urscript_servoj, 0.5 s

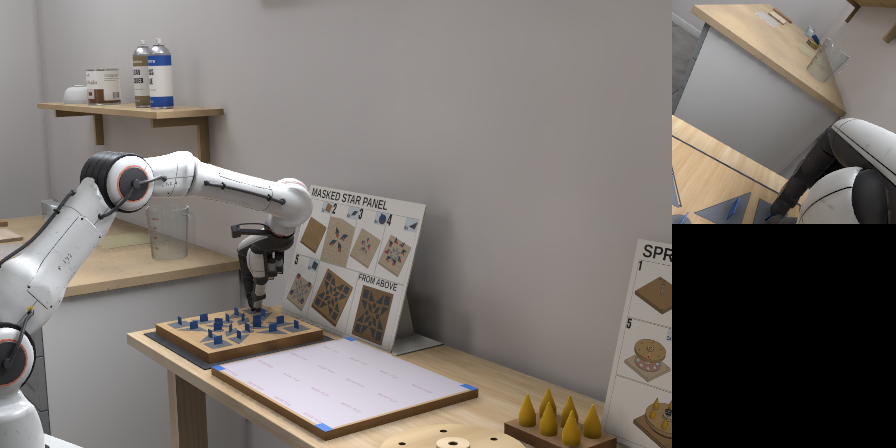R joints 6 40 68 25 76 -110, 767 83 45, 4 11 -99, 43 89 12, 0, tips 21 57 176, 24 77 179, 9 64 89, -14 61 79, -31 59 72. Torso joints 411. Base. Camera -714 -1311 563, 78 61 -17, 61 -79 -3
servoj([0.1106, 0.6938, 1.1812, 0.4371, 1.3248, -1.9128])
rq_move(255)
set_thumb([0.021, 0.057, 0.176])
set_index([0.024, 0.077, 0.179])
set_middle([0.009, 0.064, 0.089])
set_ring([-0.014, 0.061, 0.079])
set_little([-0.031, 0.059, 0.072])
set_torso([0.411])
set_base([0.000, 0.000, 0.0000])

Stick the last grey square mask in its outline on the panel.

servoj([0.1099, 0.6871, 1.1719, 0.4269, 1.3378, -1.9042])
rq_move(242)
set_thumb([0.021, 0.044, 0.177])
set_index([0.023, 0.084, 0.178])
set_middle([0.009, 0.063, 0.100])
set_ring([-0.014, 0.058, 0.087])
set_little([-0.030, 0.056, 0.079])
set_base([0.000, 0.000, -0.0001])
